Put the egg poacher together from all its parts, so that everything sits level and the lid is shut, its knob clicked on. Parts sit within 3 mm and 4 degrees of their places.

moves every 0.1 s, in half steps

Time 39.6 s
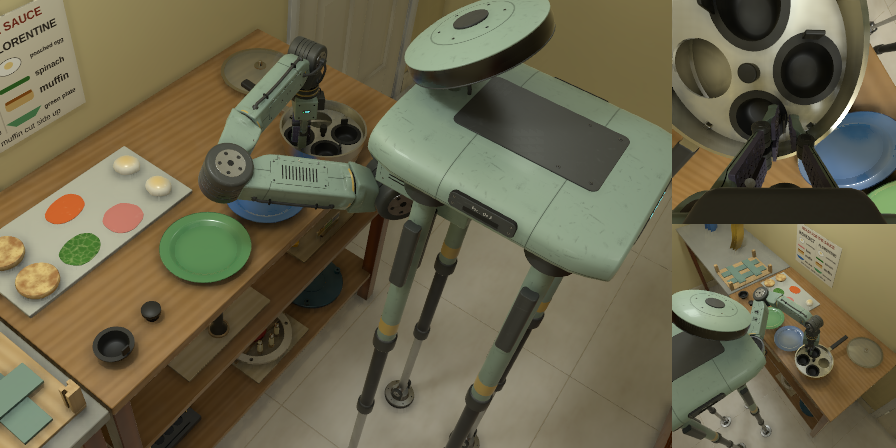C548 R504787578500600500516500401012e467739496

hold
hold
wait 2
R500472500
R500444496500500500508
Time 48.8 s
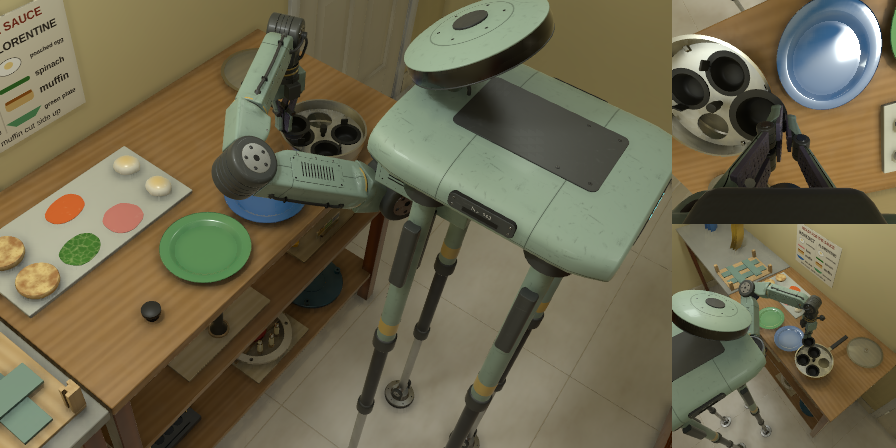C548 R492768570500600499418500443003e477721486

R552498613502546500500e456520636
R545500603502540500500
R537500588502534500500
R530500567502526500500
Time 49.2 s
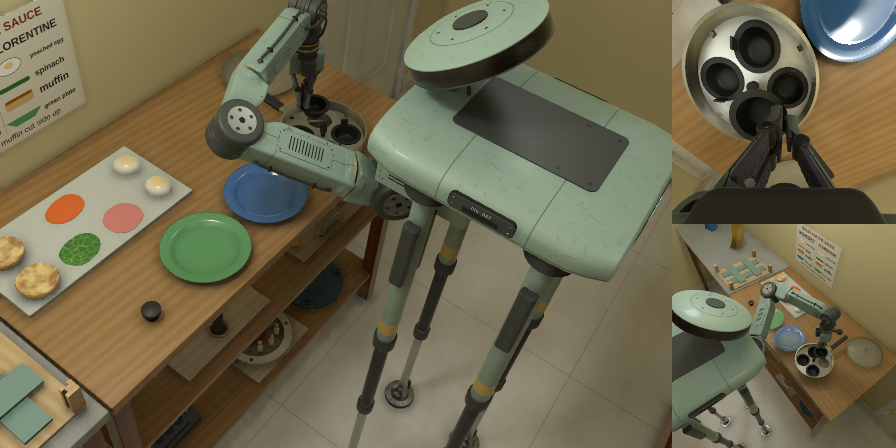C548 R503768595500600499403500474003e470724513

R522498546504518500500e499500546
R514500531502512500500e502496532
R506500515e502496516
R503500508500504500500
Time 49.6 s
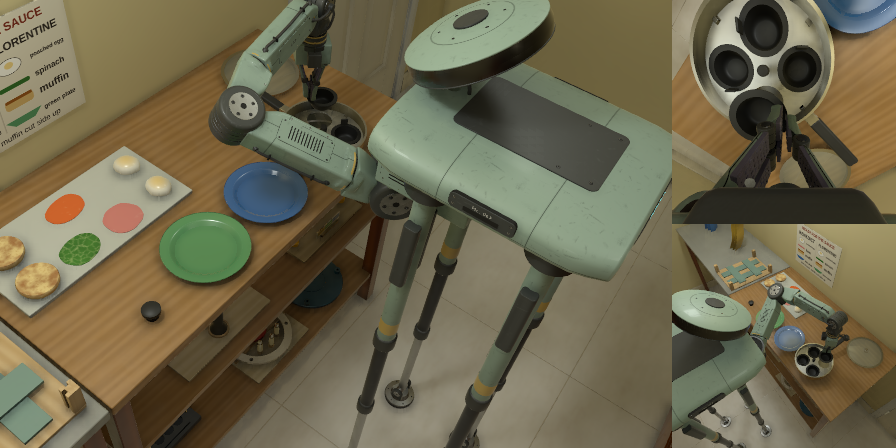C548 R507768602500600500401500484003e471724521

hold
hold
hold
R498518500
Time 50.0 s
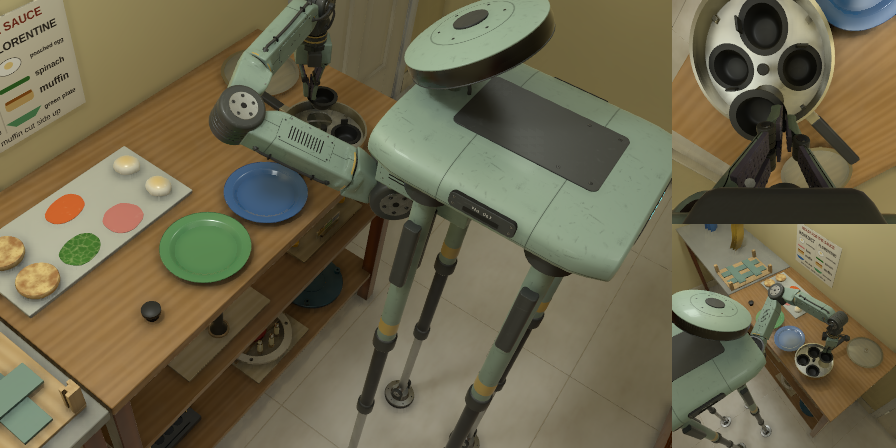C548 R507768602500600500401500485003e471724521

R496538500502498502500
R496552500e491522493
R500554500e494520497
R500552500e494518499
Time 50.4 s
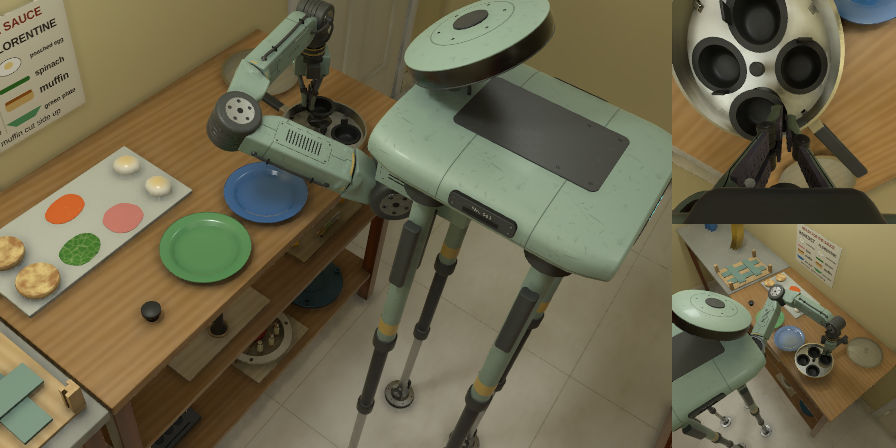C548 R506777602499600501401499484003e469728521

R500546500
R500536500
R500528500
R500518500
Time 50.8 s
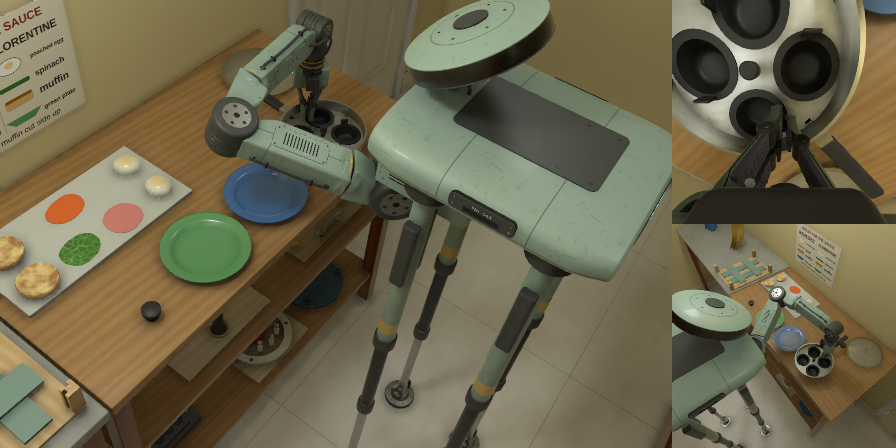C548 R506785603499600501401500484003e468732521

R500508500500500500514
R500502500500500500512
hold
hold
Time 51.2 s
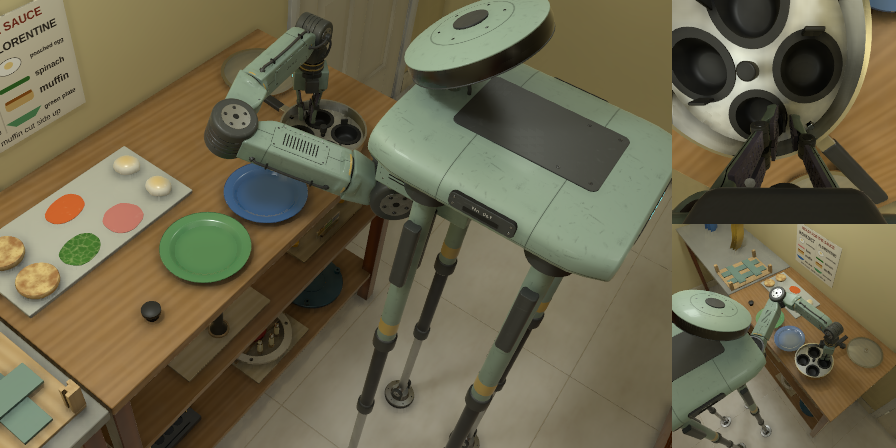C548 R506787603499600501401500484017e467732521

hold
hold
R500470500
R498442496500498500540e509472495
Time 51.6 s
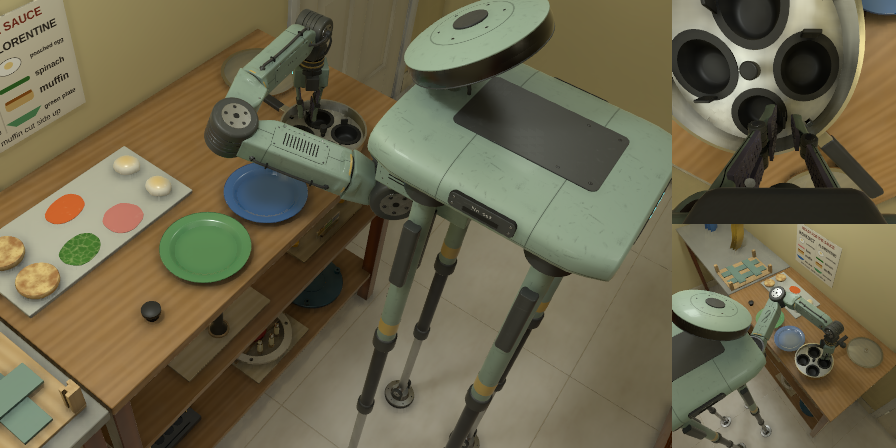C548 R506785603500600501401500484018e468732521

R489434477500490500540e511466473
R478446452500480500540e510472446
R465468426500472498538e508488414
R457490408500468498500e510502394
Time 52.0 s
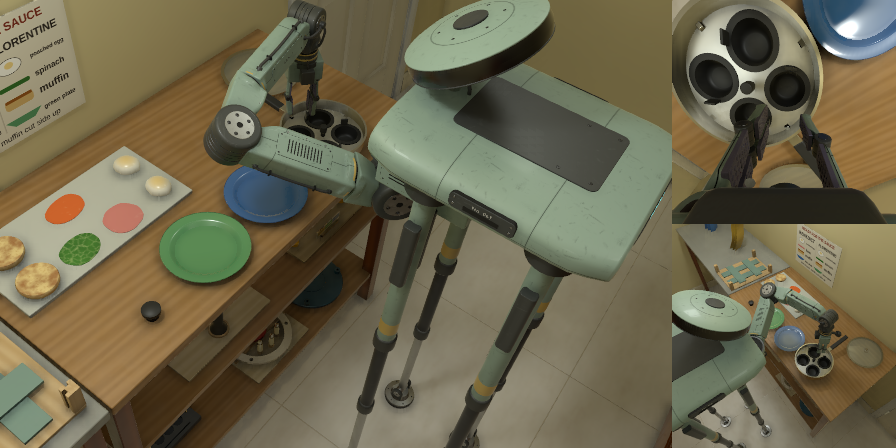C548 R500773591500600501405500468045e469726509

R452500399498468500500e515510385
R451500395498468500500e522514383
R452500397498468500500e530516384
R452502397498468500500e539518385
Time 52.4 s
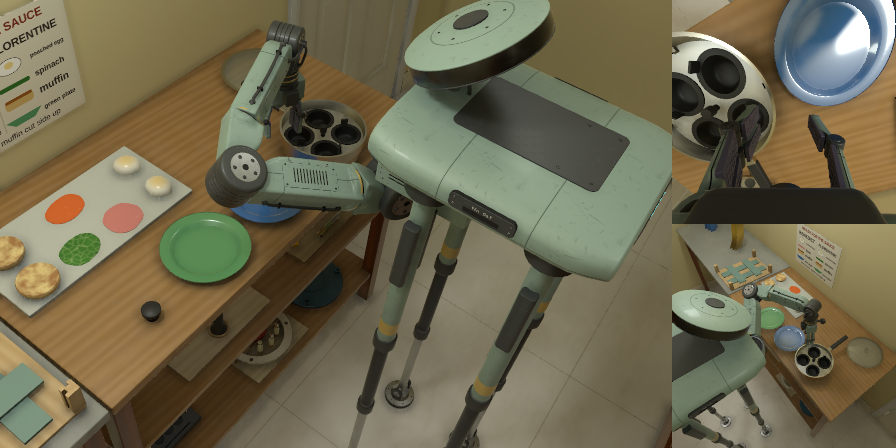C548 R490773569499600501415500447062e474729484

R451502395498468498500e546522392
R452500397498468498500e550524397
R452500397498468500500e567502403
R451502395498468500500e581488406
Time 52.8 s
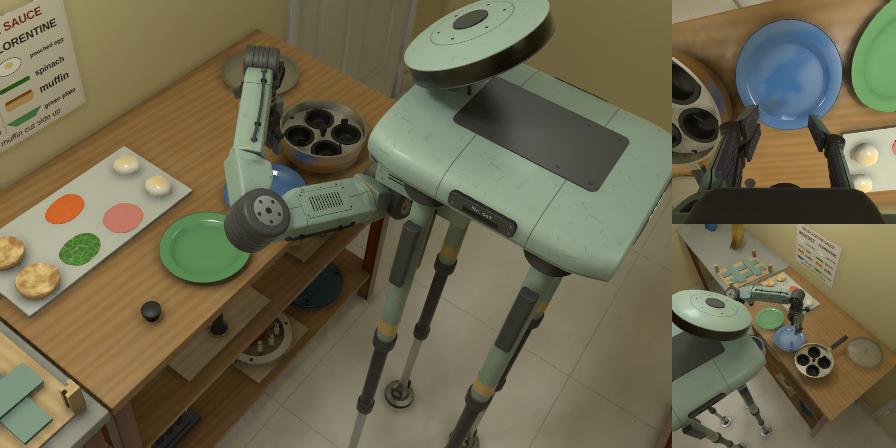C548 R479773547500600501430500428062e485733461

R454500399498468500500e577496418
R452500399500468500500e568514431
R452500399500468500500e574500441
R452502397498468500500e578484448
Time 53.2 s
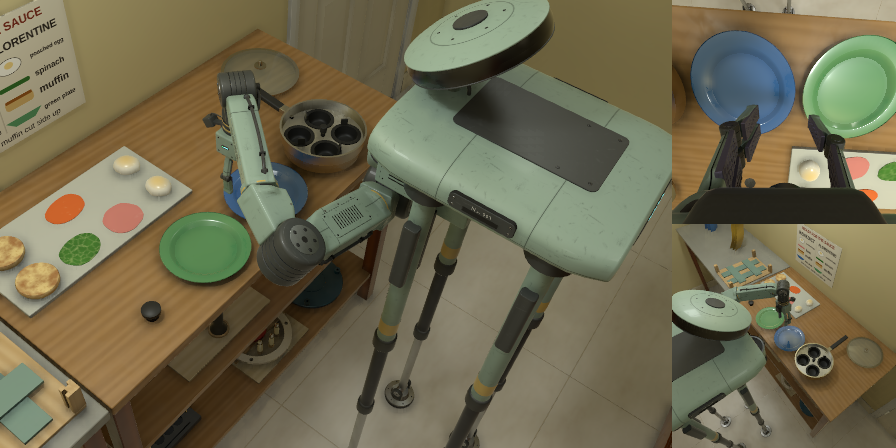C548 R470773528500600501446501416062e501734445

R449500395498468500500e571488457
R452500399498468500500e556504465
R452500399498468500500e547508472
R452500399498470500500e540510477
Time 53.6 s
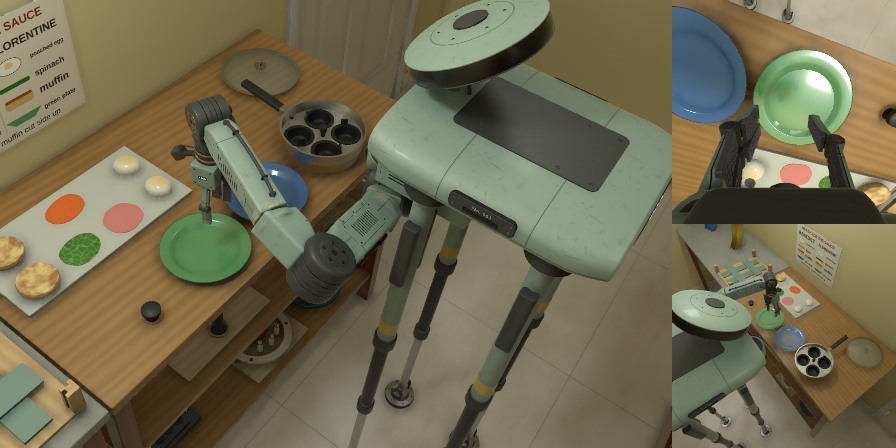C548 R458773504500600501471501404062e514733437

R452500399498470502500e534510482
R450500397498468502500e528508485
R452500399498468500500e521504489
R452500399500468500500e513502494
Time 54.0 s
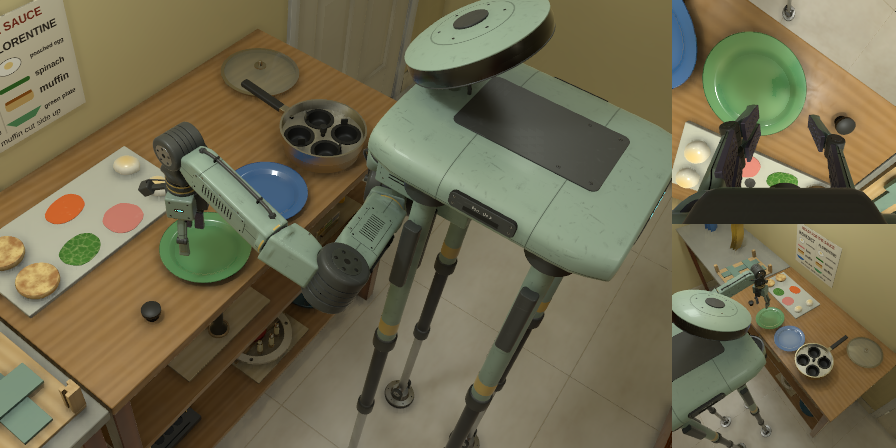C548 R448773482500600501494501400062e521735434

R450502397498468500500e508502497
R452504401498468502500e500500500
R455516407498468502500e498508498
R460532418498468500500e492514499
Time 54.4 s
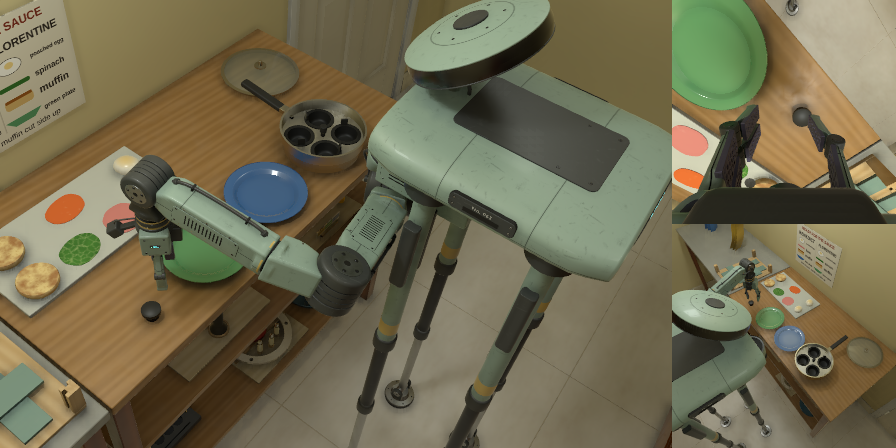C548 R439775463500600501514501401062e521736433

R466548438498472500500e494524497
R477556462498478502500e495528495
R488546481498486502500e500518496
R493532491498490500500
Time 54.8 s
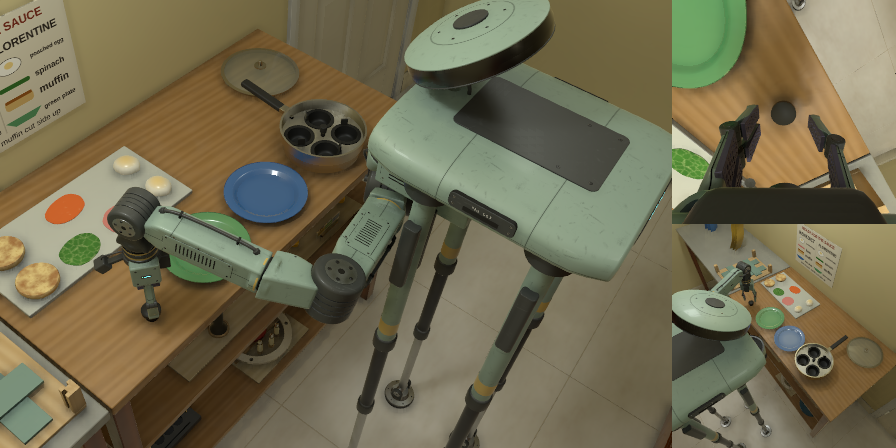C548 R434786453500600501532501405062e520741432

R495516495
hold
R500500500500500502500
hold
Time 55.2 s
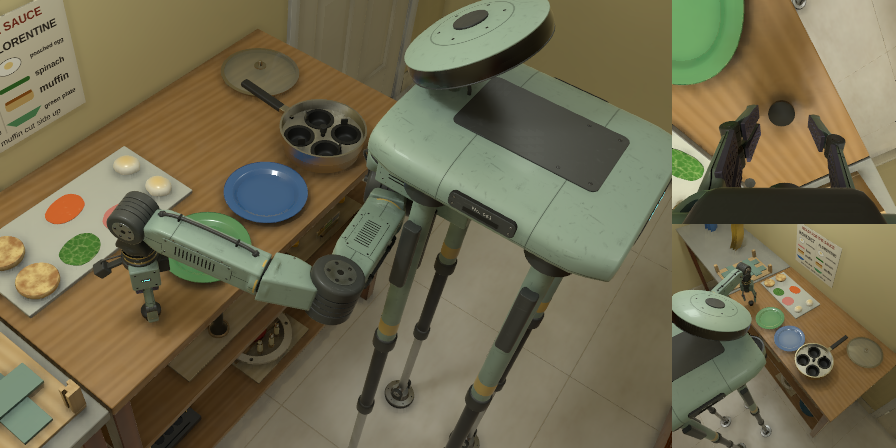C548 R433787453500600500533500406062e520742432

hold
hold
hold
R498518504
R497534506500500498500
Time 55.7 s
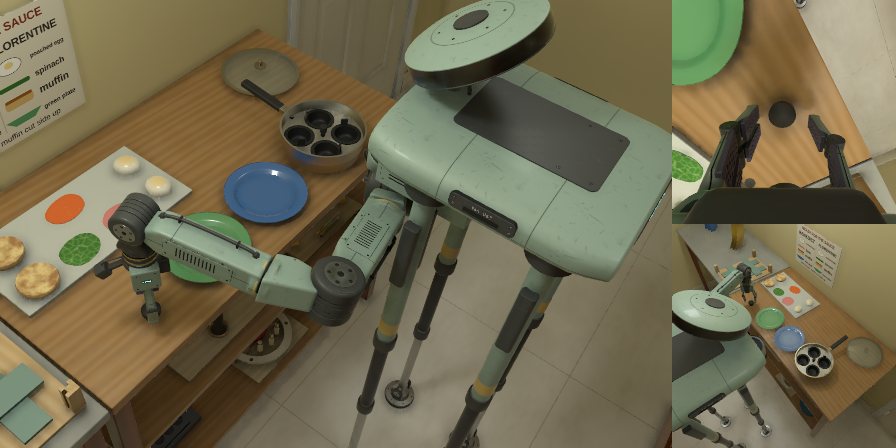C548 R433789453500600500533500406062e520742432

R497542506
R498538502500500500460
R500526500500500500460
R500510500500500500460
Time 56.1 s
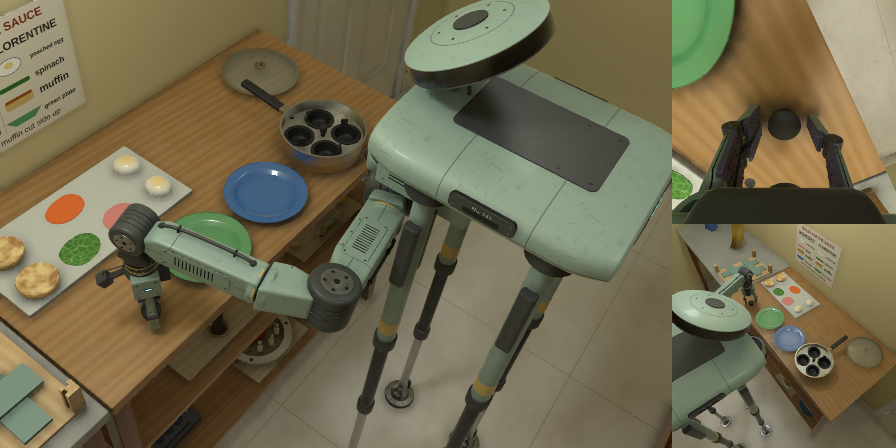C548 R433796454500600500533500406059e520747432

R500502502500500500460
R500500502500500500460
R500500500500500500460
R500500500500500500490
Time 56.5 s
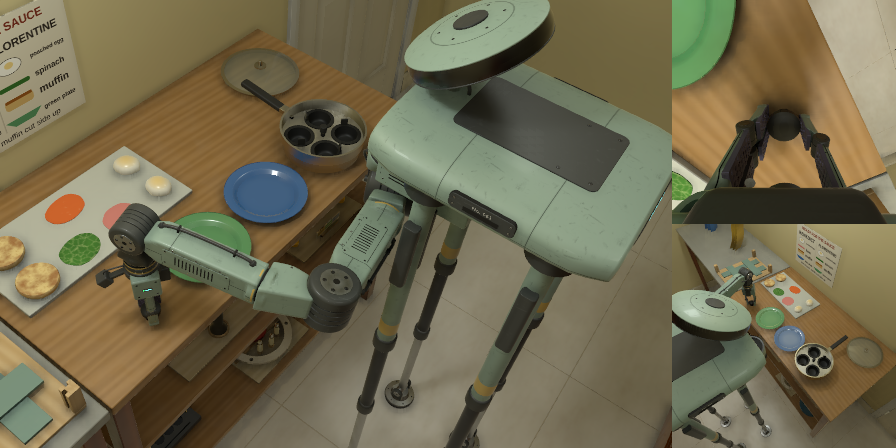C548 R433796454501600500533500406037e520747432

R500500500500500500490
R500500500500500500490
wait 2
R500474500e504482502
R500444500e499466506
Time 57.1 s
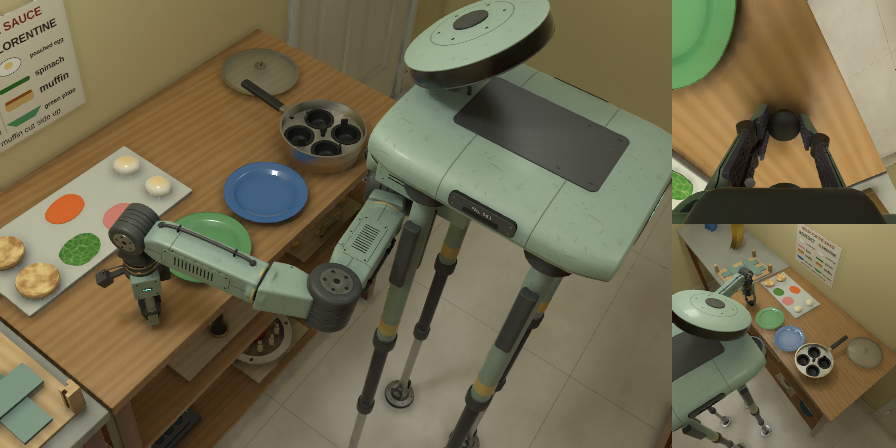C548 R433796454501600500533500406037e520746432

R500416500e497454510
R500406502e493454513
R502416516e495460513
R506440530e495470511
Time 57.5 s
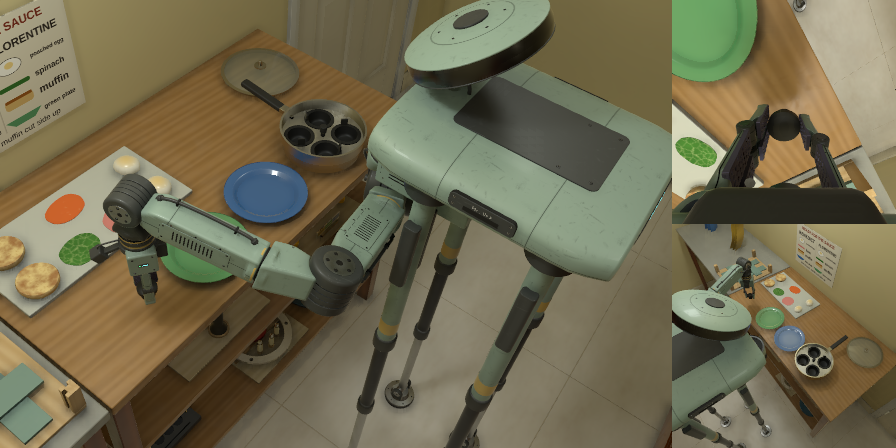C548 R433776455500600500533500406037e519736434

R506470534e493480509
R504488530
R504500518
R501500508
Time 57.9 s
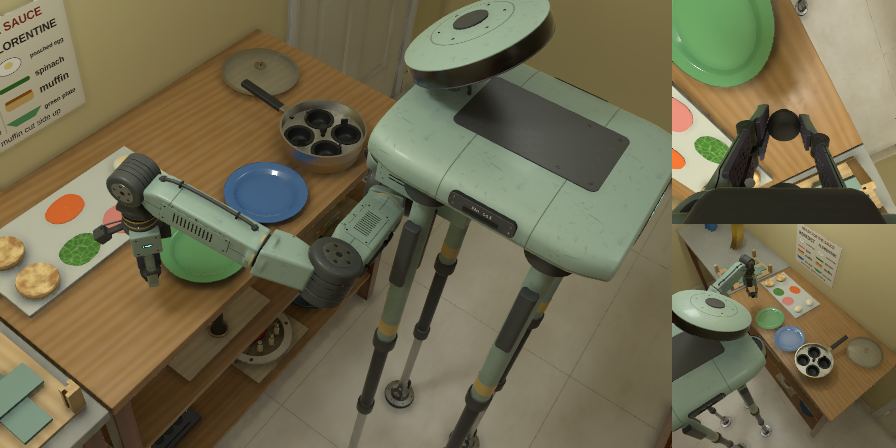C548 R434772461500600500533500406037e518734435

hold
R500500500
hold
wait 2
R505500528
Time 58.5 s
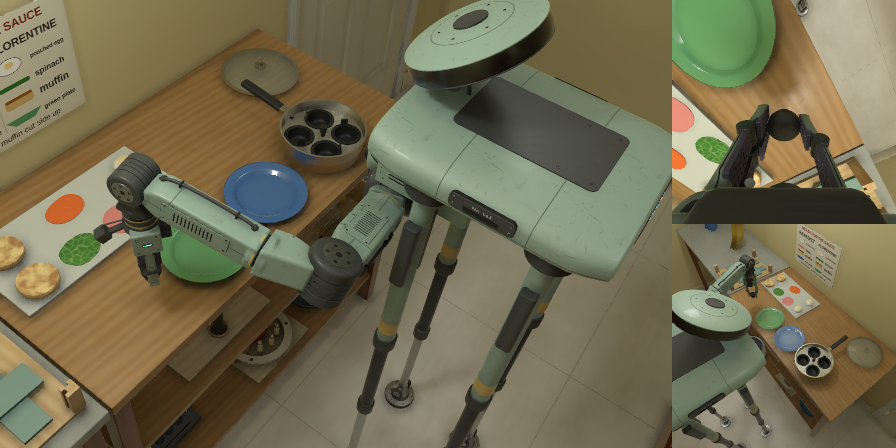C548 R434772461501600500533500406037e518734435

R511500561
R516500597e487488510
R520500614e482484514
R524500630e470482522
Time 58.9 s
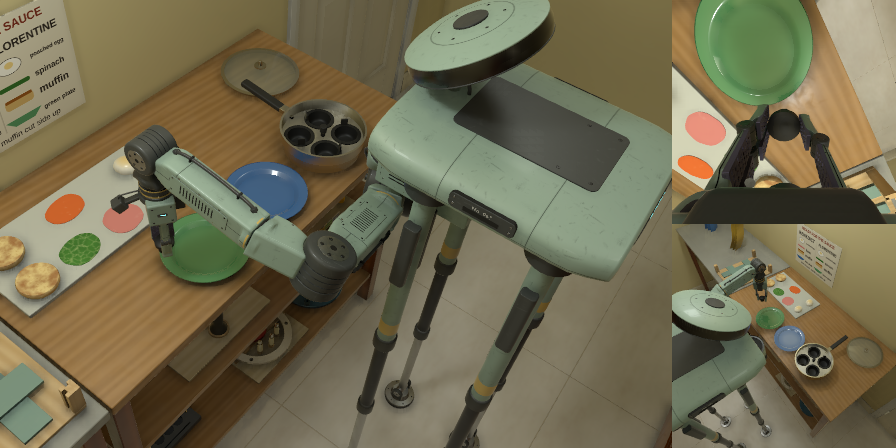C548 R439772483500600499533499406037e515732437

R524498632e461484527
R522498634e454480534
R522500636e448480540
R524500636e443480547
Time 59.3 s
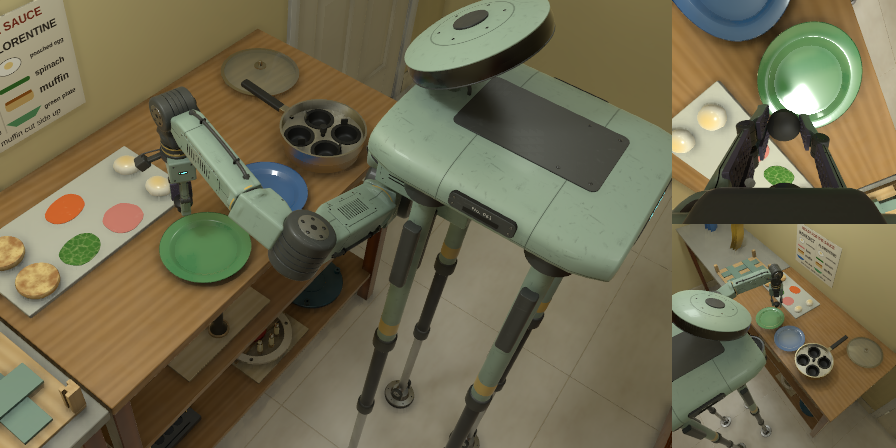C548 R444772511500600500533499406037e506728445

R524500638e440478555
R524500634e441478561
R524500634e436486570
R522498636e425508577
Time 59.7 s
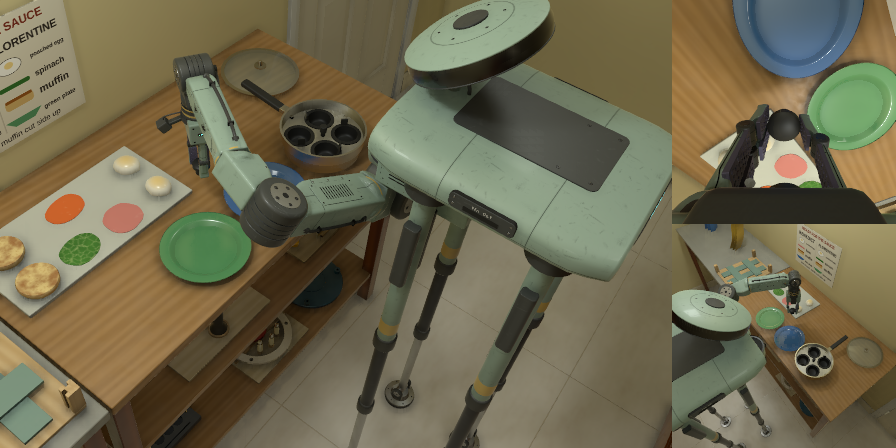C548 R450772540501600499533499406037e493723458

R522500638
R522502636
R524500634500500502500
R524498638e445508611
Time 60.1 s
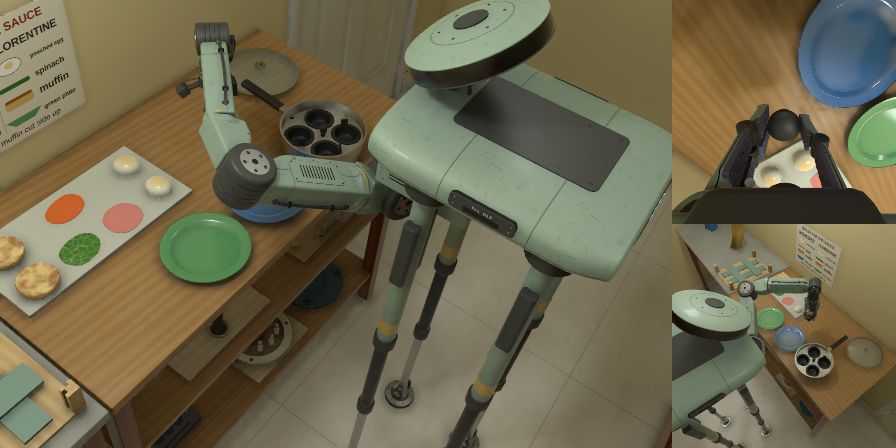C548 R454772565501600499533499406037e478724479

R524500634
R524500634
R522500636e478496623
R522500636e489494626
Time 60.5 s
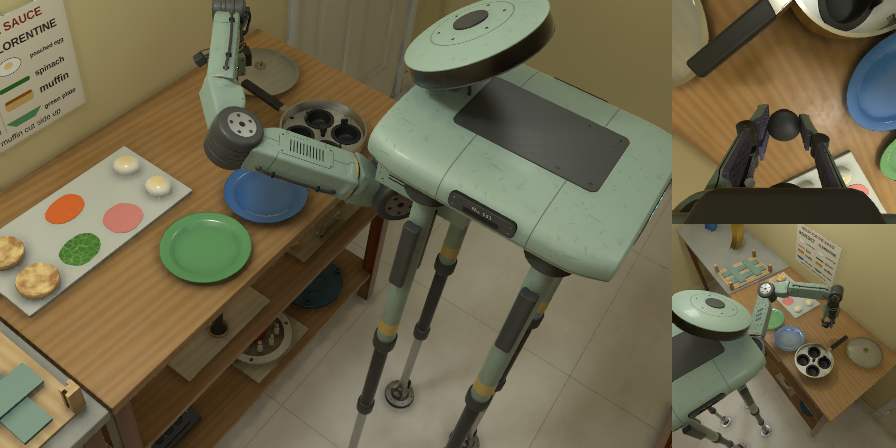C548 R460772597501600499533499406037e470725506

R522500636e497498629
R522500636e507502628
R524500636e518504631
R522500638e530506633
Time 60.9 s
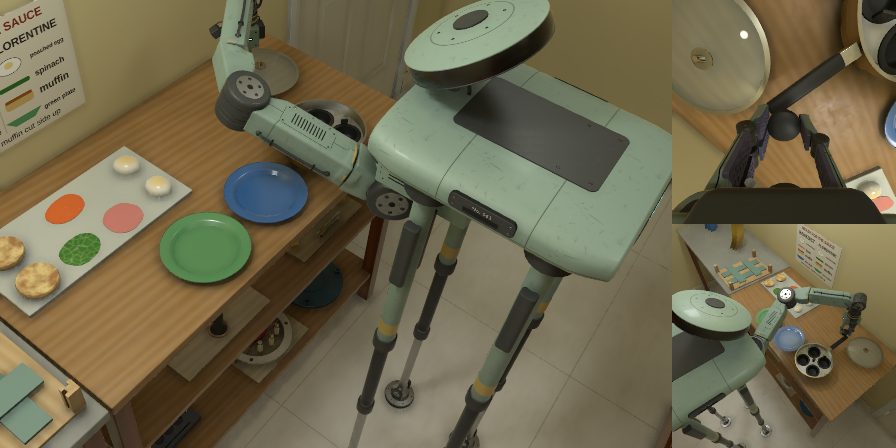C548 R466772626501600499533498406037e472725534

R522502634
R519512625
R515522607
R512528587
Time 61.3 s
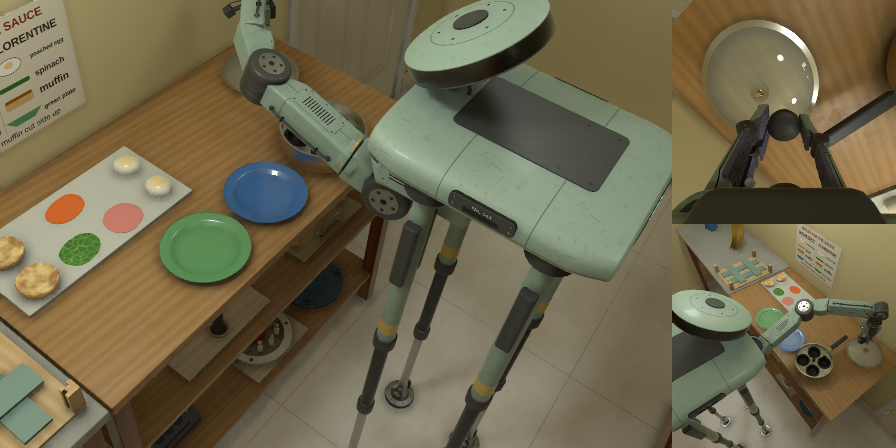C548 R470775648501600499533499406037e482730561

R510528567e540514564
R503522546e529510543
R500512530
R498508514
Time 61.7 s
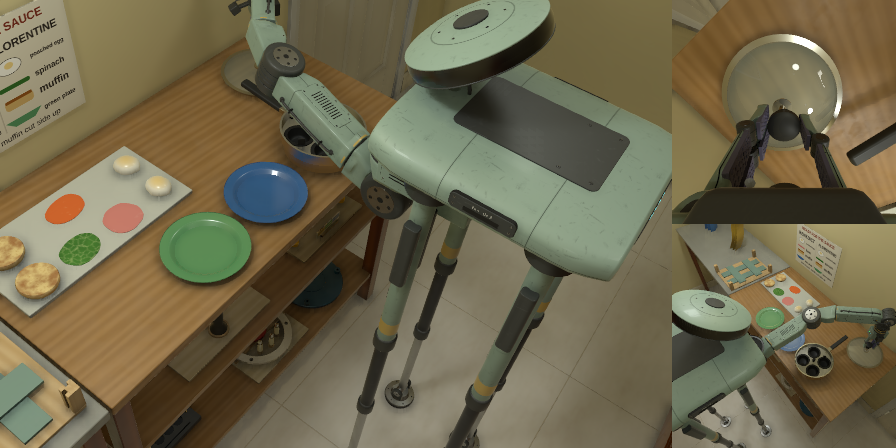C548 R473780660500600500533499406037e489733572

hold
R498500500
hold
hold
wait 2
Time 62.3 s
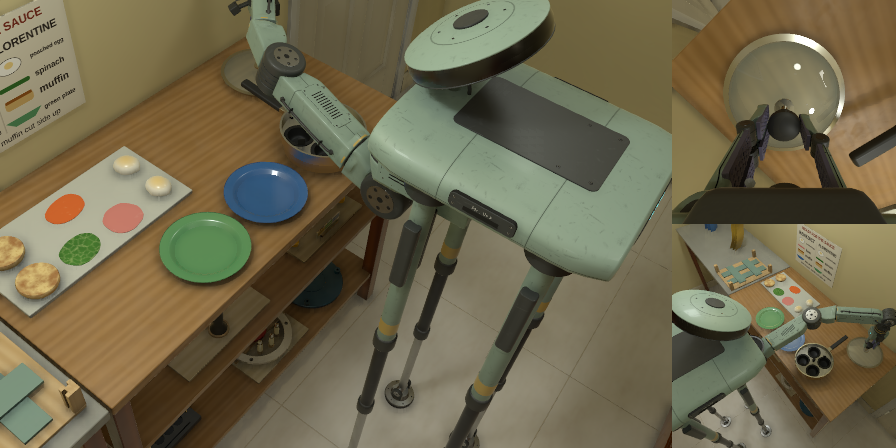C548 R472780660500600500533500406037e489733573

R500514500
R502530500
R500532500
R500522500
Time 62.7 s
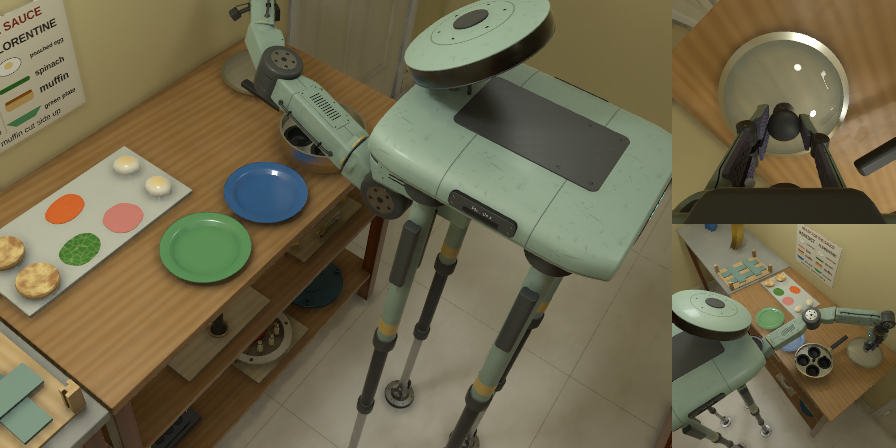C548 R473784660500600500533500406037e488736572

R500516498
R500518500
R500520500
R500518500
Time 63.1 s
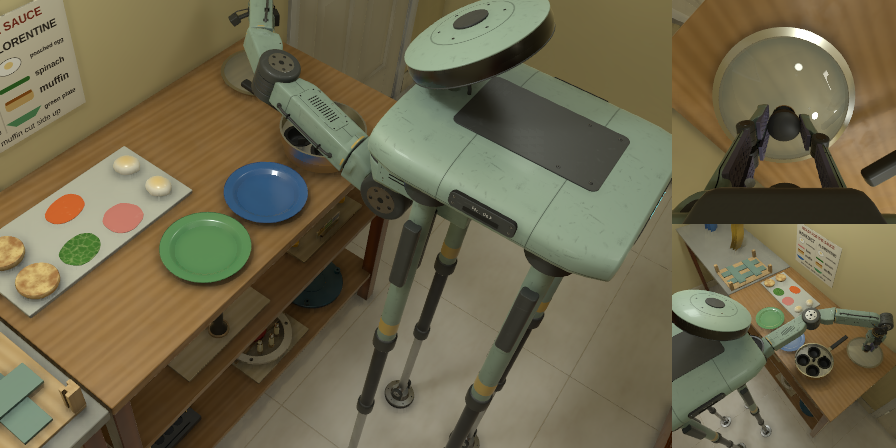C548 R472788660500600500533500406037e487737572

R500512500
R500514500
hold
R500512500
R500500500
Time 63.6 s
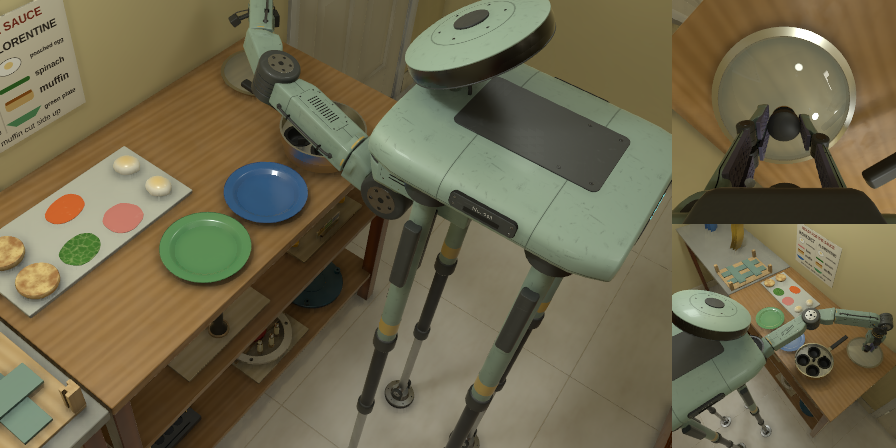C548 R472788660500600500533500406037e487738572

R500488500
R500478500
R500470500
R502480500
